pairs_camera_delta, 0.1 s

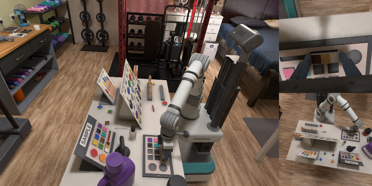R 134 309 895, 0 83 56, -2 56 -83, 64. Camera 1607, 5 -80 -59

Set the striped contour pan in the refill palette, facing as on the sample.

position x=+1 y=+6 z=+4 rotation rx=+0.0 ry=-0.4 rz=+0.5 grip=-5
